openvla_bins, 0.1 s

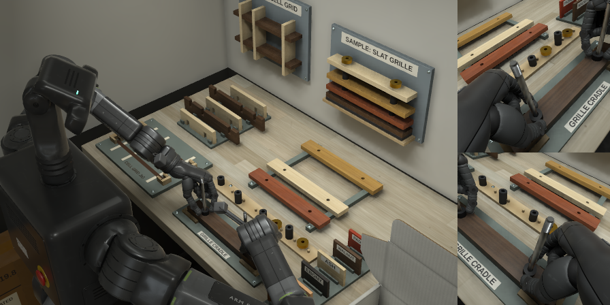R 45 222 1607, -30 60 75, 53 -55 65, 9, tips 16 31 124, 15 64 125, 7 45 62, -10 42 56, -22 42 51. L -66 146 1718, 17 96 23, -97 20 -13, 7, tips 16 -35 124, 15 -68 125, 7 -45 65, -10 -42 58, -22 -41 53. Base. Camera 2040, -6 -79 -61

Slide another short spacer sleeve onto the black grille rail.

128 128 128 128 128 128 62 128 124 128 128 133 128 128 127 131 128 126 130 128 128 128 128 128 128 128 128 128 72 127 137 128 128 123 128 128 128 130 128 127 130 127 128 130 128 128 128
